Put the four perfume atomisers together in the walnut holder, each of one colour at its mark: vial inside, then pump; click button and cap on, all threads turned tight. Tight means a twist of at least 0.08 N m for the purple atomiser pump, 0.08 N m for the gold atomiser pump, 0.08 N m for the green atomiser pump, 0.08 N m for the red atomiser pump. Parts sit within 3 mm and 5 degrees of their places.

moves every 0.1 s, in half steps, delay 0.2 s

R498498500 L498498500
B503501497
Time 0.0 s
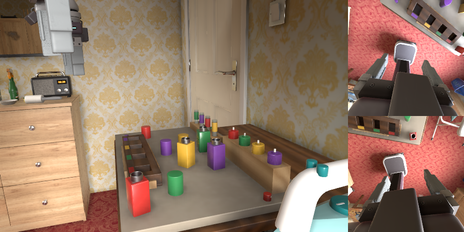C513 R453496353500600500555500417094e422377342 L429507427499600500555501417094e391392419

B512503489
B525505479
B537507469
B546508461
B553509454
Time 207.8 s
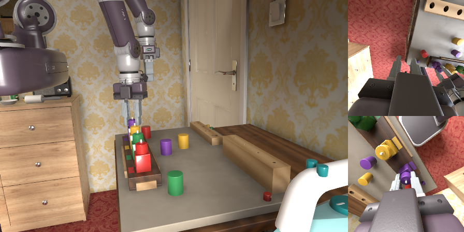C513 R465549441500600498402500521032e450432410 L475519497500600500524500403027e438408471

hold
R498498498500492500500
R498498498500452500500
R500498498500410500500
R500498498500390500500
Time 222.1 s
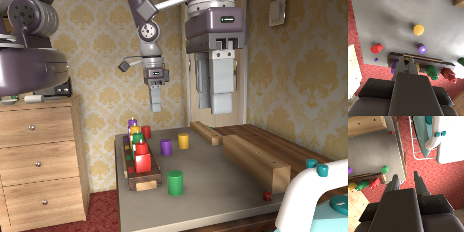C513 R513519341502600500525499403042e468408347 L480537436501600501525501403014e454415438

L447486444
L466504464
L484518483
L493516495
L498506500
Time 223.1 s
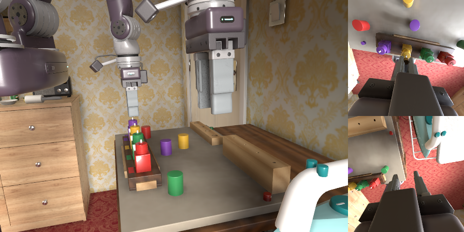C513 R513519341502600500525499403042e468408347 L469537424501600500525500403014e450413429

hold
hold
L498498502
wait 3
L498514500
L496526499
L496526499
L498520498
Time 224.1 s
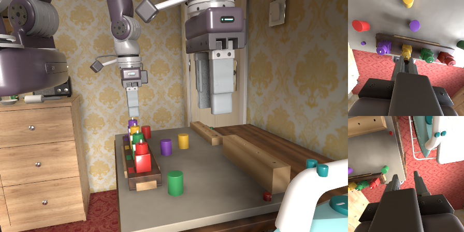C513 R513519341502600500525499403042e468408347 L469539424500600501525501403014e451415428

L498518500
L498518500
L496514503
L496510503
L498500502
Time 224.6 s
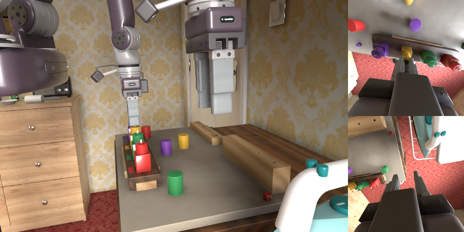C513 R513519341502600500525499403042e468408347 L469544423500600501525500403014e454418427

L498490502
L496488503
L496492501
hold
hold
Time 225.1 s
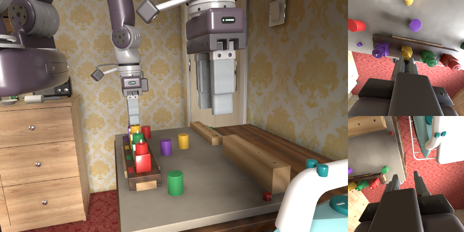C513 R514519341502600500525499403042e468408347 L469543423500600500525500403014e453417428

L498504500
L498508502498500500500
L498506502
L498502500500500500513
hold
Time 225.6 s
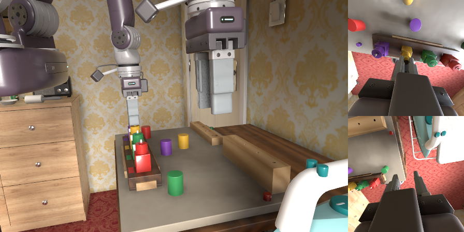C513 R513519341502600500525499403042e468408347 L469544423500600500525500403014e454418428

hold
L498498502
L496492503
L493464508
L492440520
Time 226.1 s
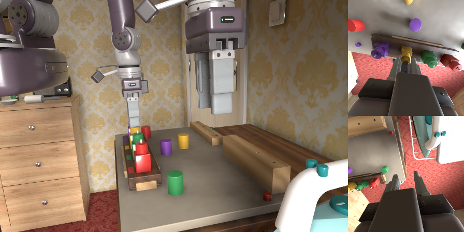C513 R513519341502600500525499403042e468408347 L469544423500600500525500403027e454419428

L479454556
L466486591
L462506608
L460512613
L458514611
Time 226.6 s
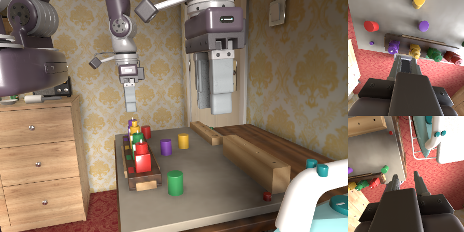C513 R513519341502600500525499403042e468408347 L464535437500600499525499403027e448410441

L457522607502502502500
L463544594
L471568574500500500500
L486580542
L495580515
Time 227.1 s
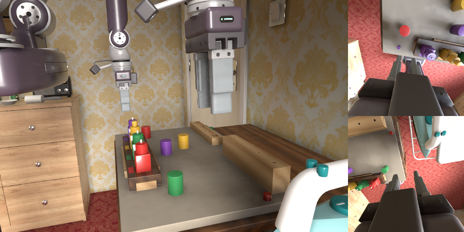C513 R513519341502600500525499403042e468408347 L456542461500600500524500403027e450415460

L496564503
L498546498
L498524498
hold
hold
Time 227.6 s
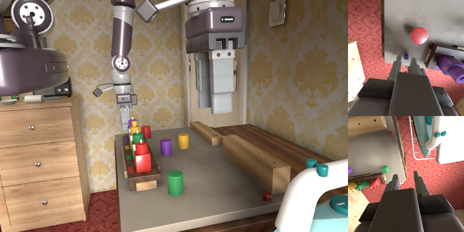C513 R513519341502600500525499403042e468408347 L454561467500600499524500403027e456434468

hold
hold
hold
L500514500
L500528500
L500526500
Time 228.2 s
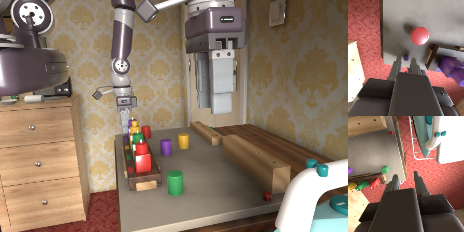C513 R513519341502600500525499403042e468408347 L454561467500600500524500403027e456434468

L498518498
L498510498
hold
hold
L498498500500500500473
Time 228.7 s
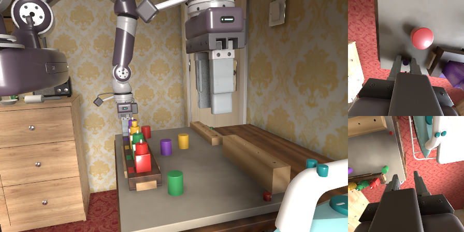C513 R513519342502600500525499403042e468408347 L454567467500600500524500403027e459440469

hold
hold
hold
L500498500
hold
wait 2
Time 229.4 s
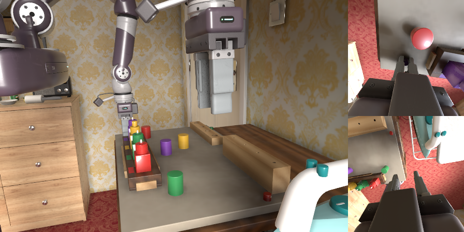C513 R513519341502600500525499403042e468408347 L454567467500600500524500403014e459440469

L500472498
L501444494
L505430483
L510428471
L518428457
L523430444
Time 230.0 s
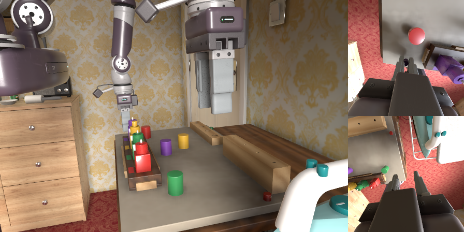C513 R513519342502600499525499403042e468408347 L455558465500600500524500403014e456431465

Re498500500 L528436437e491440437
L527442433e479452441
L526450439e468460445
L522460450e469472458
L513484467
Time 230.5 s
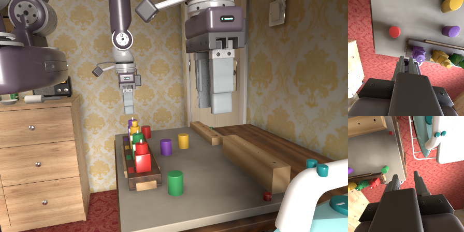C513 R513519341502600500525499403042e467409347 L462539449500600500524500403014e449412447

L505508483
L503512493
hold
hold
hold
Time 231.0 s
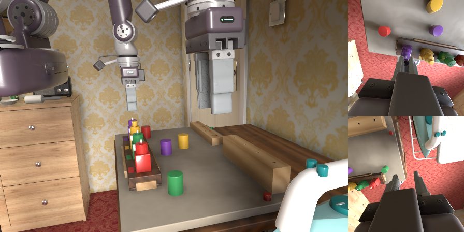C513 R514519341502600500525499403042e467409347 L465537443499600500524500403014e449412443

hold
hold
L498514500
L498526498
L498526498
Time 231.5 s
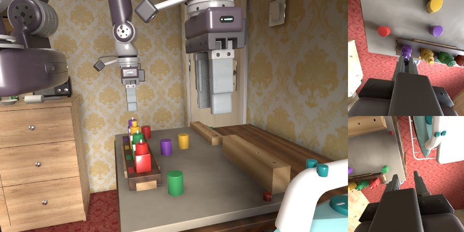C513 R513519341502600500525499403042e467409347 L465537443500600500524500403014e449412443

L496520501
L496518501
L496518501
L498512500
L498508500
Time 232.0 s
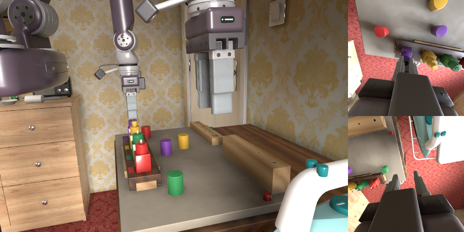C513 R513519341502600500525499403042e467409347 L465544443499600500524500403014e453418443

Re502500500 L498498500e490500500
L498488500e484490499
L498486500e488488501
Le494492501
hold
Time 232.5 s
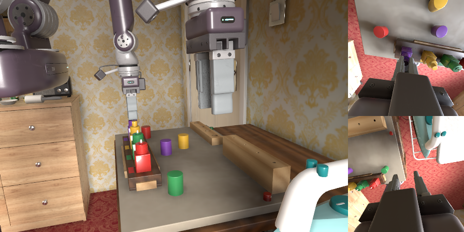C513 R514519341502600500525499403042e467409347 L465543443500600500524500403014e452418443

hold
L498504500
L498510500
L498508500
L498502500500500500513
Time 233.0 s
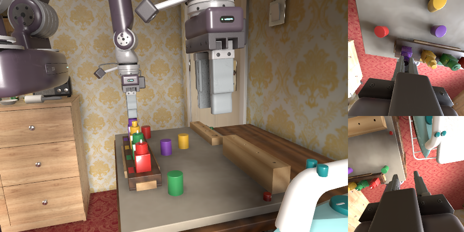C513 R513519341502600500525499403042e467409347 L465543443500600500524500403014e451417443

hold
hold
hold
L498492502
L503466504
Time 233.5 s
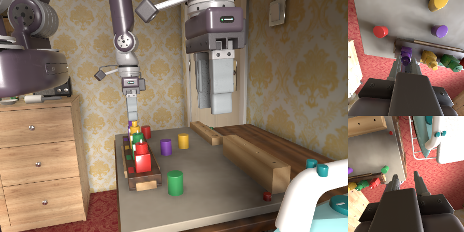C513 R513519341502600500525499403042e467409347 L465544443499600500524500403027e452418443

L512444510
L540464526
L573498544
L589520555
L592526556
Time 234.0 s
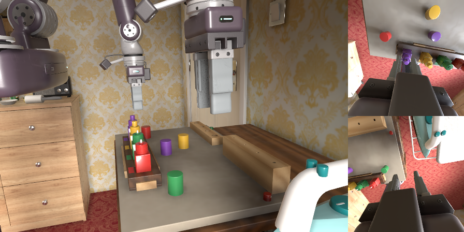C513 R513519341503600500525499403042e467409347 L474537448500600500524500403027e451414446

L590528557
L587528555
L587528555
L589528555
L589528555
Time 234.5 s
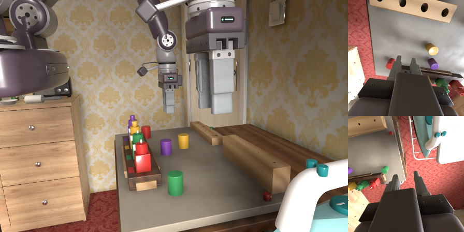C513 R513519341503600500525499403042e467409347 L498545462499600500524500403027e463428456

L591528554
L589528555
L587528553
L578526549
L566522541
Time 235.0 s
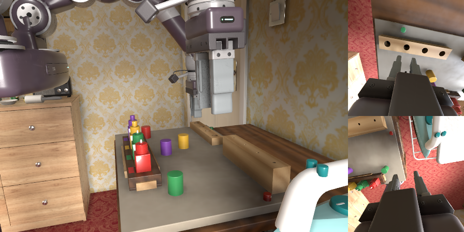C513 R513519341502600500525499403042e467409347 L520552475498600499524500403027e471445462

L545522527
L524522515
Re504502499 L509514506e505526503
Le501506504
L498498500
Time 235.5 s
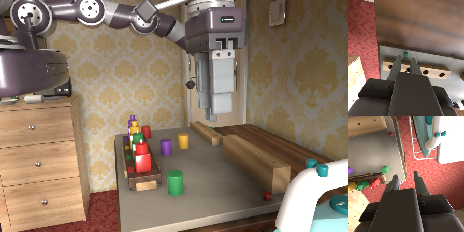C513 R513519342502600500525499403042e467409347 L534558483499600500524500403027e475467466

L498498500500500498500
hold
hold
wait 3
L496496499
hold
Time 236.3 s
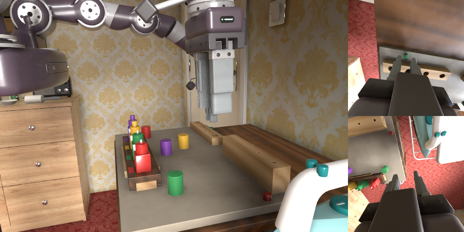C513 R513519341502600500525499403042e467408347 L534558483500600500524500403027e476467466

hold
hold
L498520498
L498542498
L496544499
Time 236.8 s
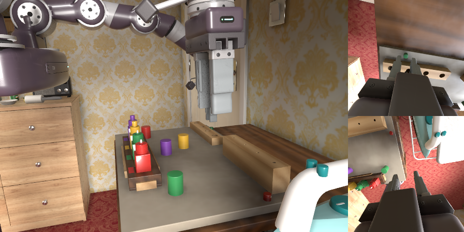C513 R513519341502600500525499403042e467408347 L534560483500600500524500403027e476469466

L498532500
L498516500
hold
hold
L496498499500500500473
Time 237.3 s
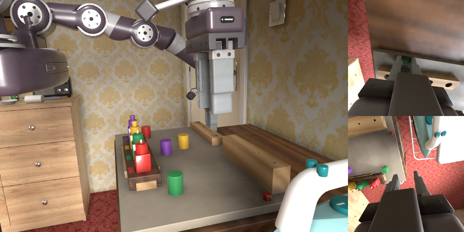C513 R513519342502600500525499403042e467408347 L534567483500600500524500403027e475478466

hold
hold
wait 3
L498464500
L495434497
L481424479
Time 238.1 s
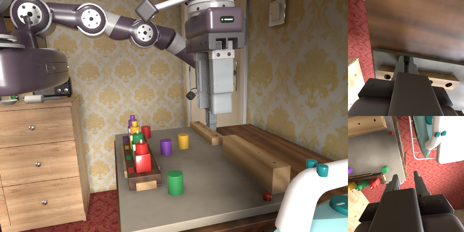C513 R513519341502600500525499403042e467408347 L533567482499600500524500403014e475474466

L464434456
L449450435
L438466419
L430474412
L430476412
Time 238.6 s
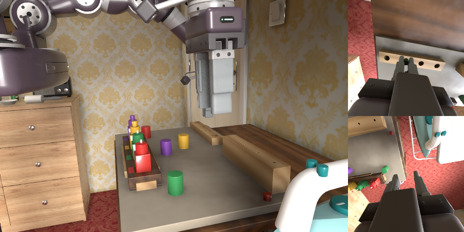C513 R513519341502600499525499403042e467408347 L528552474501600500524500403014e474451462

L430478412
L432478412
L432478412
L430478412
L430478412
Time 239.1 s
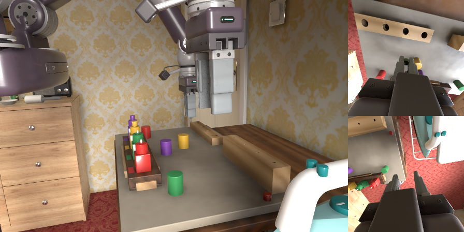C513 R513519341502600500525499403042e468408347 L508545449500600500525500403014e467430445

L432476412
L432476412
L430478412
L430478412
L433478414
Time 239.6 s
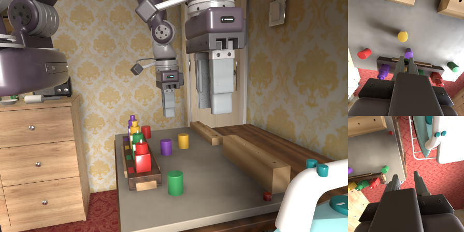C513 R513519341502600500525499403042e468408347 L491539426500600501525501403014e457419430

L439480423
L448486435
L467504458
L484518481
L493516495
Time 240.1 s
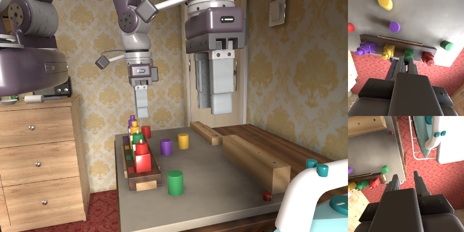C513 R513519341502600500525499403042e468408347 L477535407500600501524501403014e449415420

hold
hold
L496498501
hold
hold
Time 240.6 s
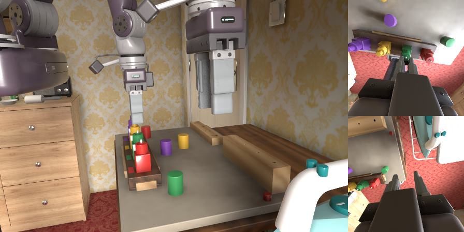C513 R513519341502600500525499403042e468408347 L475537405499600500524500403014e450417417

hold
hold
hold
L498500502
hold
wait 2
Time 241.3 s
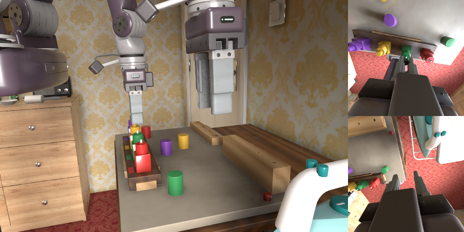C513 R513519341502600500525499403042e468408347 L475538405500600500524500403014e450417417

L496510501
L496524499
L498526498
L498520500
L498518500
L496520503
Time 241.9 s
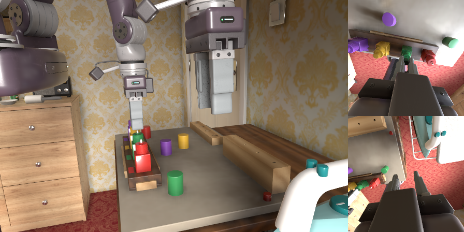C513 R513519341502600500525499403042e468408347 L475542404499600500524501403014e452420416

L496522503
L498508502
L496498503
L496488503
hold
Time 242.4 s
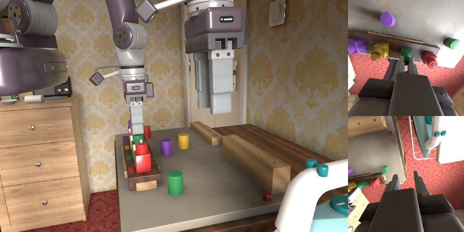C513 R513519341502600500525499403042e468408347 L475544404500600500524500403014e453422415

L496492501
hold
hold
hold
L498504502
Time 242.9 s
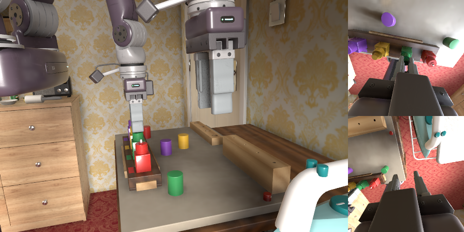C513 R513519341502600500525499403042e468408347 L475543404500600500524500403014e452421416

L498508502
L498506500
L496502501500500500513
hold
hold
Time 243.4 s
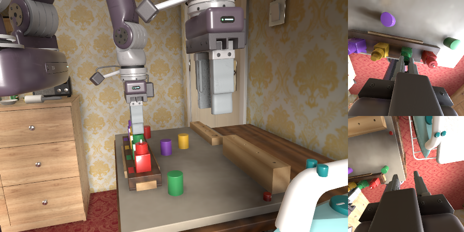C513 R513519341502600500525499403042e468408347 L475544404500600500524500403014e453422416

hold
R503502504500498500485 L500492502
R522520518500492500500 L499466504
R545542531500484500500 L499440515
R562558542500478498500 L498442547
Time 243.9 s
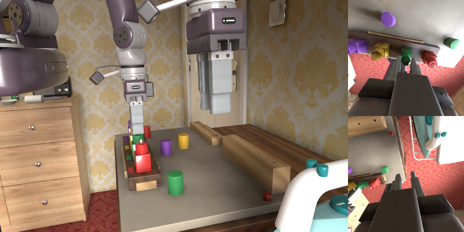C513 R514520342502600500526499404027e468409347 L475543404500600500524500403027e452421416

R570566549502474498500 L499458582
R572568550502474498500 L499472602
R572568548500474498500 L498478609
R562564544500476498500 L496480609
R551556536502480498500 L496482609
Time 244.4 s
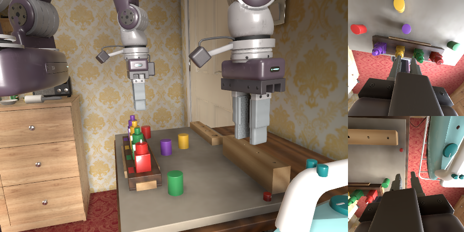C513 R534538354501600500548500412027e487429353 L475531425500600499524499403027e448410432

R531546522501488496500 L496482609
R512538510 L496482609
R503522504 L496482609
R498506502 L496482609
L497482611504500499500
